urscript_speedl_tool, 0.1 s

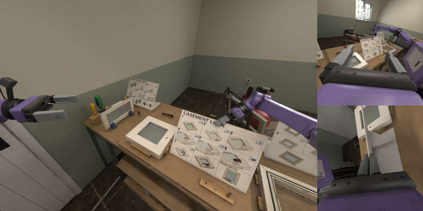R 326 396 444, -72 69 1, 47 49 73, 7. L -327 205 324, 96 7 26, 26 2 -97, 94. Base. Head 2 32. Camera 1521, 0 53 85, 100 0 0

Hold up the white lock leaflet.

speedl(in_tool([0.011, -0.009, -0.016, 0.00, 0.00, 0.00]), a=5) # right
rq_move(255) # right
speedl(in_tool([0.000, 0.000, 0.000, 0.00, 0.00, 0.00]), a=5) # left
rq_move(0) # left
set_base([0.000, 0.000, 0.00])
set_head([0.00, 0.00])
